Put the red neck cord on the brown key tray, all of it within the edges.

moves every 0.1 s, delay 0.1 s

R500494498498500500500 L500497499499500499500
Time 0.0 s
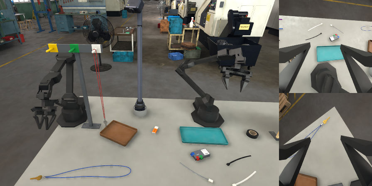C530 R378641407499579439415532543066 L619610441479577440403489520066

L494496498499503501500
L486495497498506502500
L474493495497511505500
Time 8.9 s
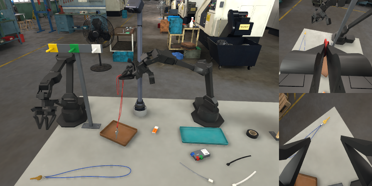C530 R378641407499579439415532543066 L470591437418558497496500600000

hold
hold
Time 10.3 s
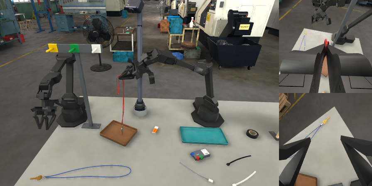C530 R378641407499579439415532543066 L470591437418558497496500600000

hold
hold
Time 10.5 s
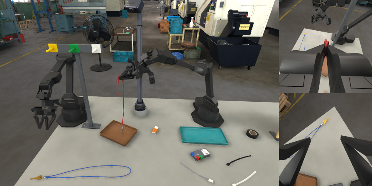C530 R378641407499579439415532543066 L470591437418558497496500600000

hold
hold
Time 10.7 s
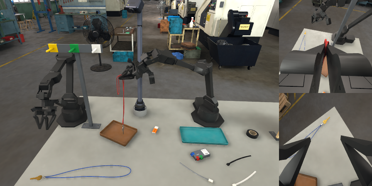C530 R378641407499579439415532543066 L470591437418558497496500600000

hold
hold
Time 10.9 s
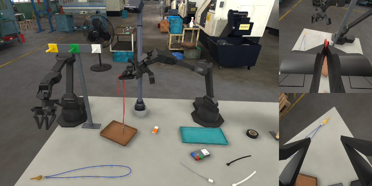C530 R378641407499579439415532543066 L470591437418558497496500600000

hold
hold
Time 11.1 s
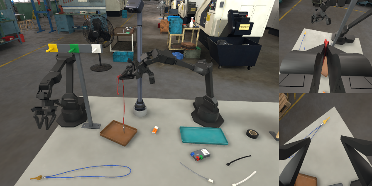C530 R378641407499579439415532543066 L470591437418558497496500600000

hold
hold
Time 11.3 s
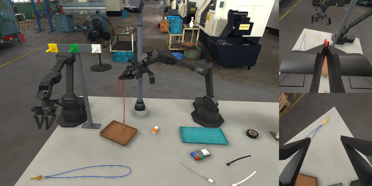C530 R378641407499579439415532543066 L470591437418558497496500600000

hold
hold
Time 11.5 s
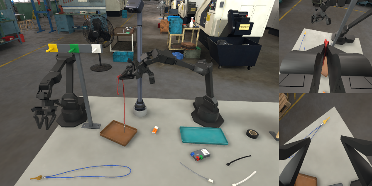C530 R378641407499579439415532543066 L470591437418558497496500600000

hold
hold
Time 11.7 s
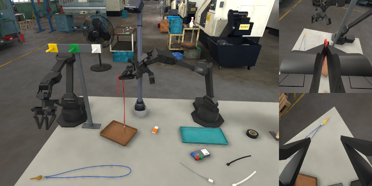C530 R378641407499579439415532543066 L470591437418558497496500600000

hold
hold
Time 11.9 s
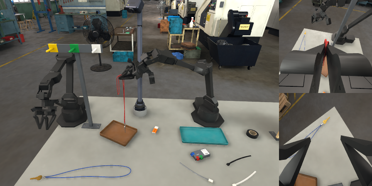C530 R378641407499579439415532543066 L470591437418558497496500600000

hold
hold
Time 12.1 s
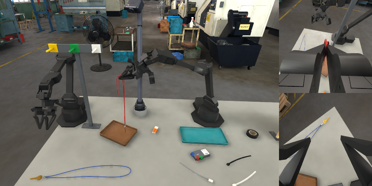C530 R378641407499579439415532543066 L470591437418558497496500600000

L507479505
hold
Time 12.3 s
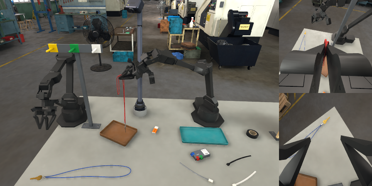C530 R378641407499579439415532543066 L470591437418558497496500600000

hold
hold
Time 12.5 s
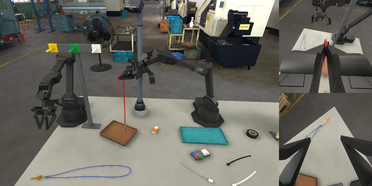C530 R378641407499579439415532543066 L470591437419558497496500600000

hold
hold
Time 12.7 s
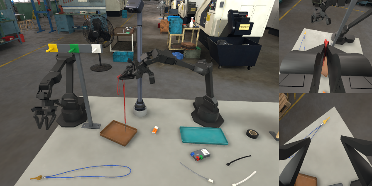C530 R378641407499579439415532543066 L471591437419558497496500600000

hold
hold
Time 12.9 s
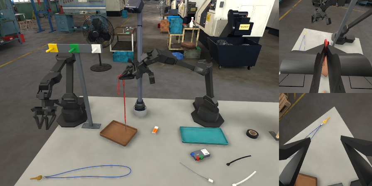C530 R378641407499579439415532543066 L471591437419558497496500600000

hold
L503485508499500502500
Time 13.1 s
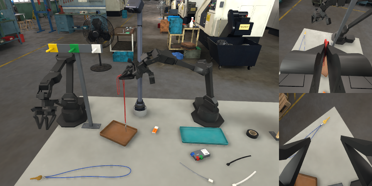C530 R378641407499579439415532543066 L471591437419558497496500600000

L498491510499501500500
L492498515500501498500
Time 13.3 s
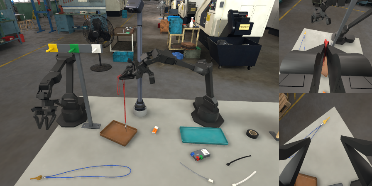C530 R378641407499579439415532543066 L471591437419558497496500600000

L485505518500502496500
L479509521500502496500
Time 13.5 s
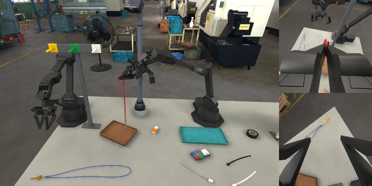C530 R378641407499579439415532543066 L470592438420560497496500600000

L476509522500502497500
L474510522500502498500
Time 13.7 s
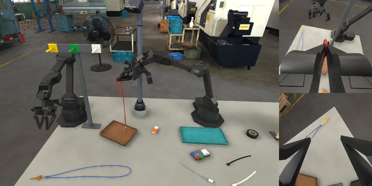C530 R378641407499579439415532543066 L467596441423563498497499600000

L474512521500502498500
L477516518500502497500
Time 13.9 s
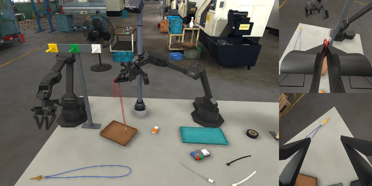C530 R378641407499579439415532543066 L463599444425566499498499600000

L482521514500502496500
L488527510500502495500
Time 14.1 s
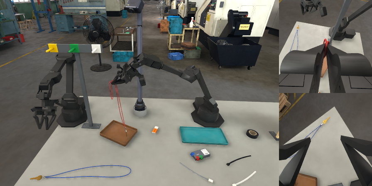C530 R378641407499579439415532543066 L459604446427568500499499600000

L494534505500502494500
L500542501500501492500
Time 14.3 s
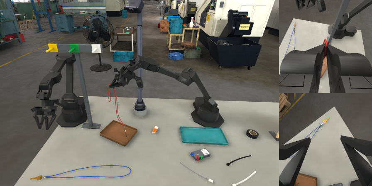C530 R378641407499579439415532543066 L456610448429571501500498600000

L505553499500501491500
L510553497499501492500
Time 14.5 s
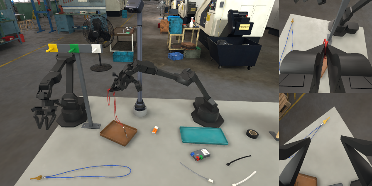C530 R378641407499579439415532543066 L455618448433574502500498600000

L514548496498500494500
L515543493497499496500
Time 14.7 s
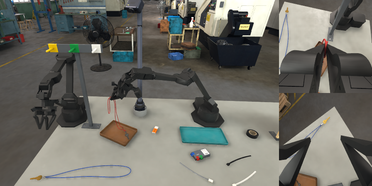C530 R378641407499579439415532543066 L456631448440580503501497600000

L515543491497498497500
L514542490497498499500
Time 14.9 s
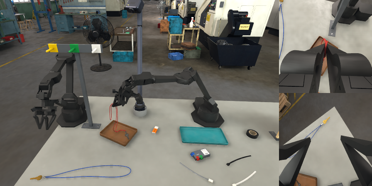C530 R378641407499579439415532543066 L458642447444583502500497600000

L513540490497498500500
L509535492
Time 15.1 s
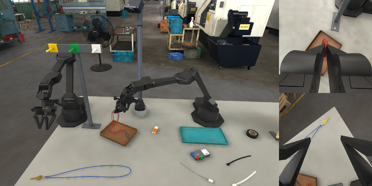C530 R378641407499579439415532543066 L460652446447585501499498600000

L504530495498498502500
L499527499
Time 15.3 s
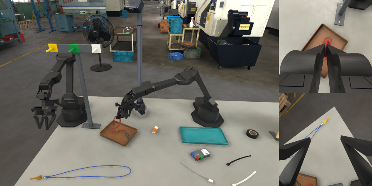C530 R378641407499579439415532543066 L462660446448586500499499600000

L496528501498499502500
L495531502499499501500
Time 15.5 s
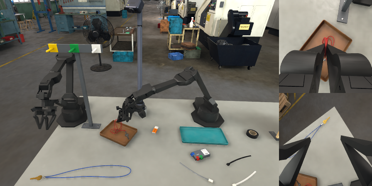C530 R378641407499579439415532543066 L463666445448585499498500600000

L494527504
L494516504
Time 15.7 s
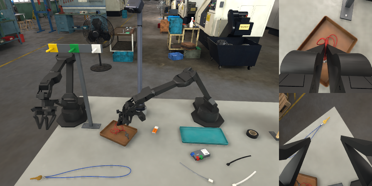C530 R378641407499579439415532543066 L462673444448585498497501600000

hold
hold
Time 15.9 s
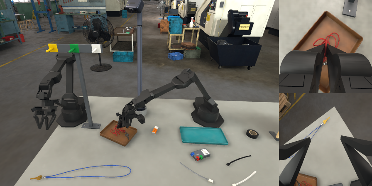C530 R378641407499579439415532543066 L462677445448586498496501600000

L497494503
L497493503499500501535
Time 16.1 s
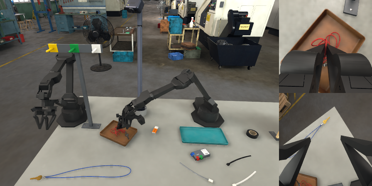C530 R378641407499579439415532543066 L462678445448586498496501600000

hold
hold
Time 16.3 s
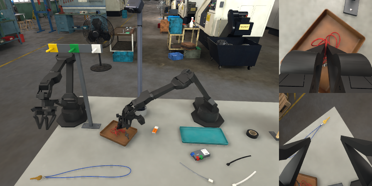C530 R378641407499579439415532543066 L462678445448586497496501600002

hold
hold
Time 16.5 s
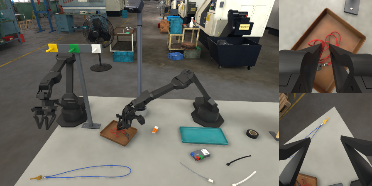C530 R378641407499579439415532543066 L462679445449586497496501600020

hold
hold
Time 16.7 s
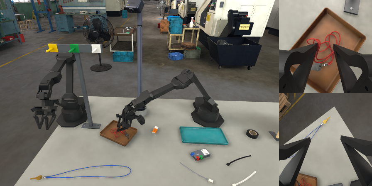C530 R378641407499579439415532543066 L462679445449586497496501600035

L497485503500500503500
L499479503
L501468504500500504500
L503455505500500504531
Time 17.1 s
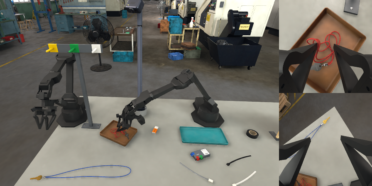C530 R378641407499579439415532543066 L462679445449586497496501600035

L504439505499499506500
L506429505
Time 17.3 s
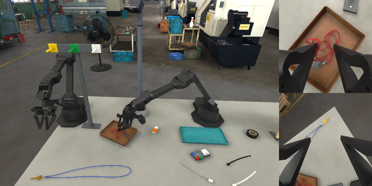C530 R378641407499579439415532543066 L463677445450587498497501600038

L510425506499499506500
L514424507499500506500
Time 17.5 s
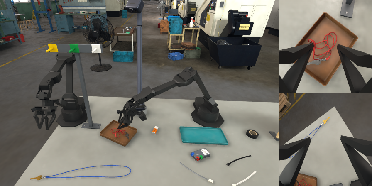C530 R378641407499579439415532543066 L464672446449586497496501600051

L516424509499500506500
L518426509499500506500
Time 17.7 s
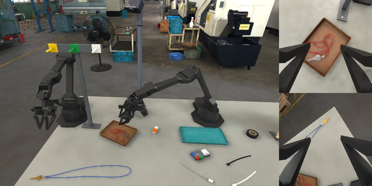C530 R378641407499579439415532543066 L466662446448585497495501600066

L517431508499500506500
L516438508
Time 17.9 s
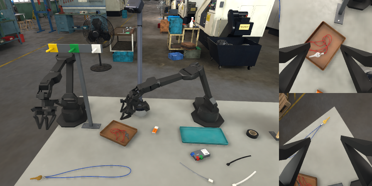C530 R378641407499579439415532543066 L468655447447585497495501600066

L511451506
hold
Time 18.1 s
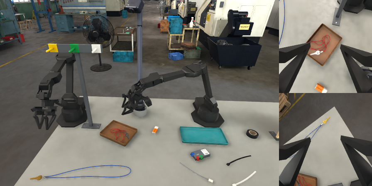C530 R378641407499579439415532543066 L471647448446584497495501600066

hold
hold
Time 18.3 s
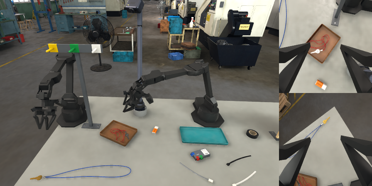C530 R378641407499579439415532543066 L473643449446584497495501600066

hold
hold
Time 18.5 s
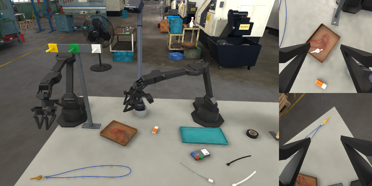C530 R378641407499579439415532543066 L473643449447585497495501600066

hold
hold
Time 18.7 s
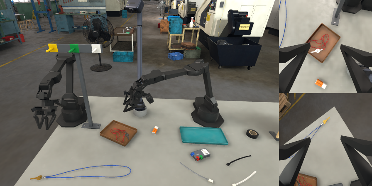C530 R378641407499579439415532543066 L473643449447585497495501600066

hold
hold
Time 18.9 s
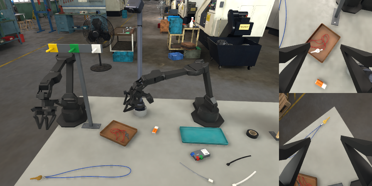C530 R378641407499579439415532543066 L473643449447585497495501600066

hold
hold
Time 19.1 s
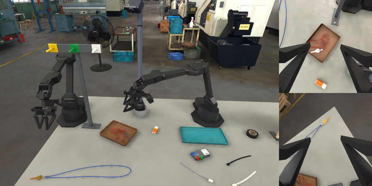C530 R378641407499579439415532543066 L473643449447585497495501600066

done
